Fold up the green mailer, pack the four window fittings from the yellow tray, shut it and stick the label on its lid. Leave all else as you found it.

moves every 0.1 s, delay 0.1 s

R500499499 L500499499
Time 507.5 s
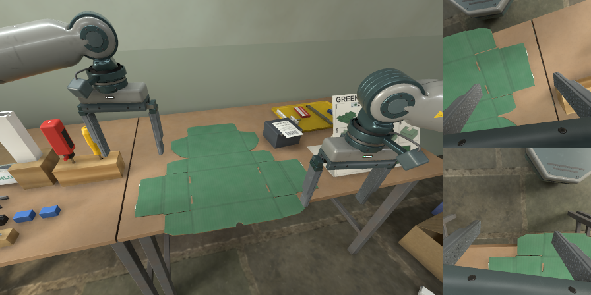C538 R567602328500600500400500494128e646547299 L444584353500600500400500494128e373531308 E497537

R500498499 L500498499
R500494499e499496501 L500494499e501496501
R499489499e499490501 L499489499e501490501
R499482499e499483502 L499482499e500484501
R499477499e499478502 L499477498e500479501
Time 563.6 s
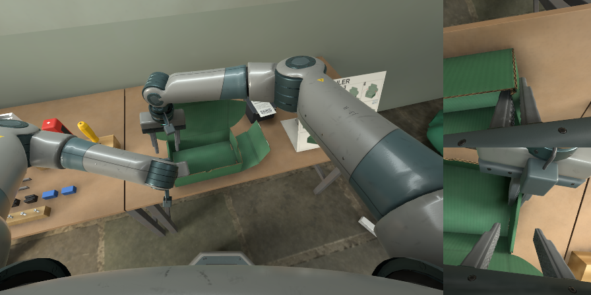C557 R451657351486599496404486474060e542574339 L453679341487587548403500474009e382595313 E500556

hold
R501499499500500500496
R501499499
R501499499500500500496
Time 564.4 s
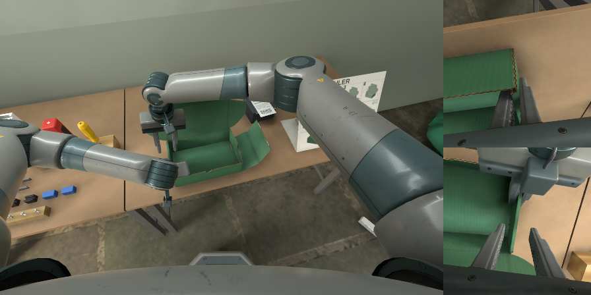C557 R451657351487599496404486474044e542574339 L453679341487587548403500474009e382595313 E500556

hold
R501499499500500500496
hold
R501499499500500501496
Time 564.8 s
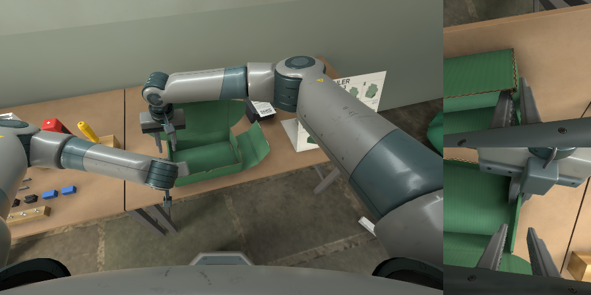C557 R451657351487599496404486474036e542574339 L453679341487587548403500474009e382595313 E500556

hold
R501499499500500500496
hold
R501499498500500500496
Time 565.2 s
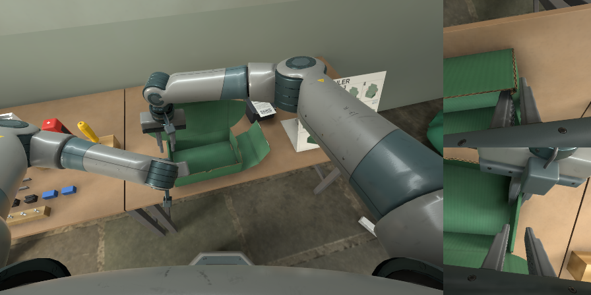C557 R451657351486599496404486474028e543574339 L453679341487587548403500474009e382595313 E500556

hold
R501499499500500500496
hold
R501499499501500500496
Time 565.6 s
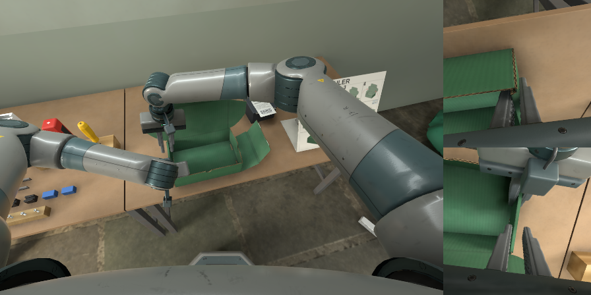C557 R451657351486599496404486474020e543574339 L453679341487587548403500474009e382595313 E500556

hold
R501498499500500500496
R501498499
R501499499500500500497
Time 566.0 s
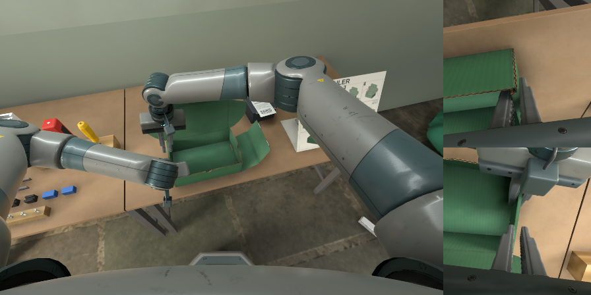C557 R451657351487599496404486474012e542574339 L453679341487587548403500474009e382595313 E500556

hold
R501499499500500500497
hold
R501500499
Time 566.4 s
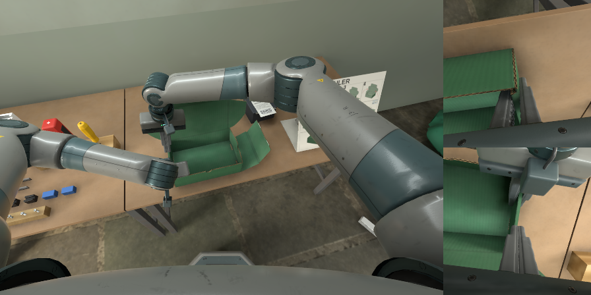C557 R451657351487599496404486474000e542574339 L453679341487587548403500474009e382595313 E500556

R501510498
R501521498
R501526498
R501524498e495512496
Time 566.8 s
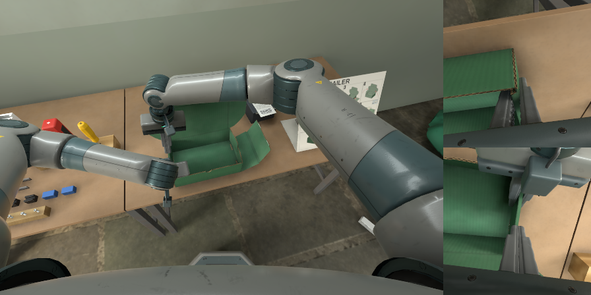C557 R451660351487599496404486474000e542576338 L453679341487587548403500474009e382595313 E500556

R501521498e497511496 L501501499
R502519499 L501503500
R502520499500500500500 L501505500
L501507500
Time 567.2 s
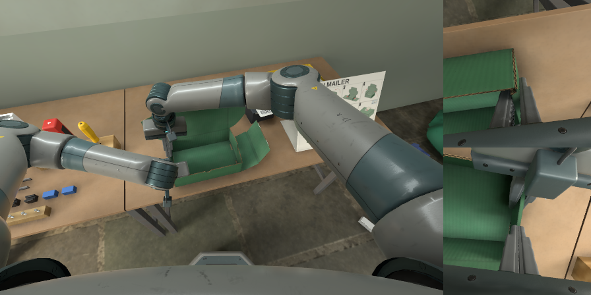C556 R450665352486599496404486474000e541579339 L453680342487587548403500474009e381595314 E500556

L501509500
L501511500
L501511500500500500506
hold
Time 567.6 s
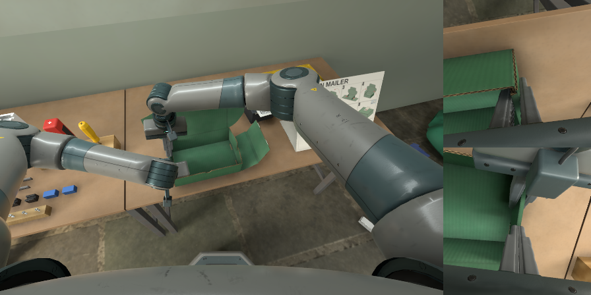C556 R450665353486599496405485474000e540579339 L452680343487586548403500474009e381596315 E500556

hold
hold
L501505500
hold
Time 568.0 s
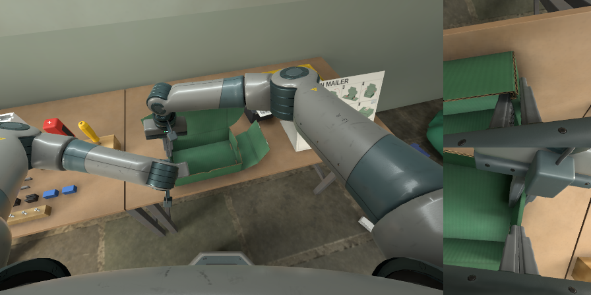C556 R450665353486599496405485474000e540579339 L452681343487586549403500474009e381596314 E500556

hold
hold
L501504500499500500510
L501504500499500500506
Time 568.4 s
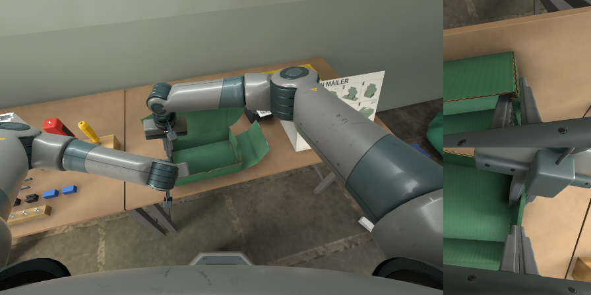C556 R450665353486599496405485474000e540579339 L453681343487586549403500474009e381596314 E500556

L501504500
hold
hold
hold
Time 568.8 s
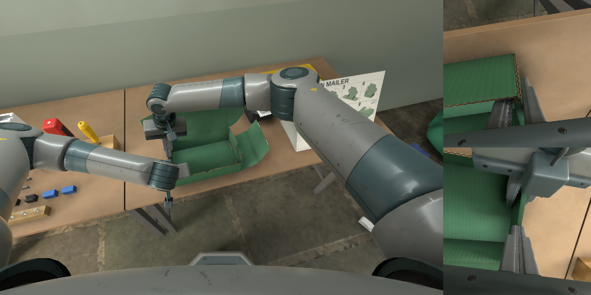C556 R450666352486599496405485474000e540579339 L453683342487587548403499474015e382597314 E500556

hold
hold
L500500501
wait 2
R505494499500500499540 L500500501500500500485
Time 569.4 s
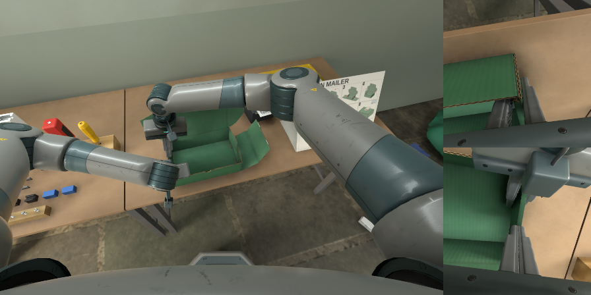C556 R450666352486599496405485474000e541579339 L453683342487587548403499474015e382597314 E500556

R511475501500500498540
R530469504501500497538e525476510
R548470507502500497500 L500500499
R565483509502500496500
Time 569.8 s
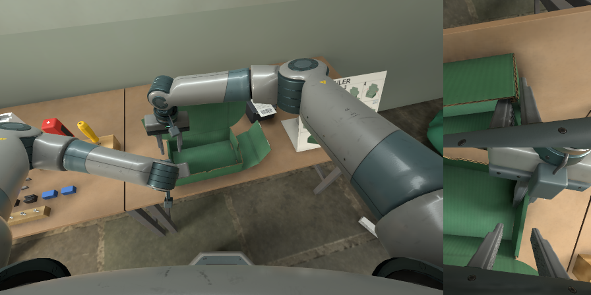C557 R456659352488599497404488474050e545575339 L454682341487587548403500474009e383597312 E500556

R570490510502500495500
R570494511502500495500e553489502
R569495511502500495500e551487500
R569495512502500495500e551486498
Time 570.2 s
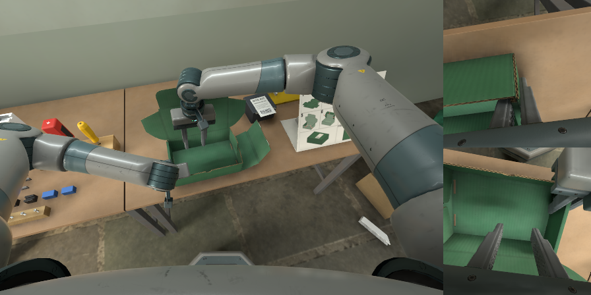C557 R479655356493600500404493474050e563570341 L453683341487587548403500474009e382597312 E500556

R570495511501500495500e549487496
R570495511501500494500
R570495512502500494500
R570495511502500494500
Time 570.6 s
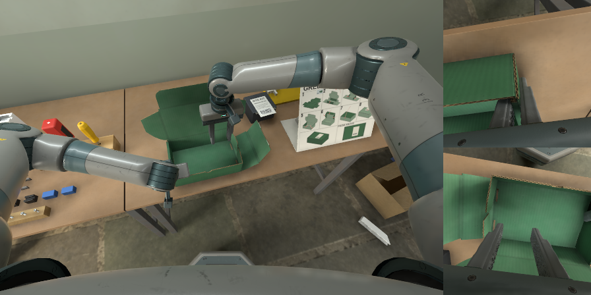C557 R502654360499600502404499474050e581565340 L453683341487587548403500474009e382597312 E500556

R570495511502500495500
R569495511502500495500e547487485
R569496512502500495500
R568497513
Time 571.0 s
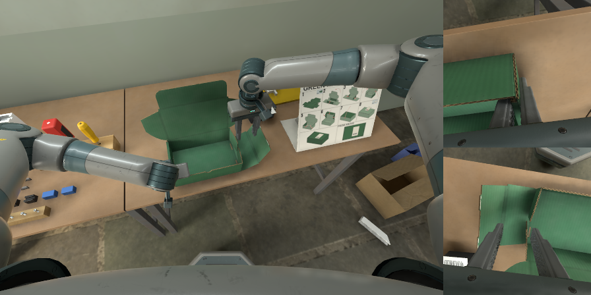C557 R526652365504600505404505474050e598561336 L453683341487587548403500474009e382597312 E500556

R567499514
R562508514500500500500
R552519513499500503500
R527533506498500508500e520520485
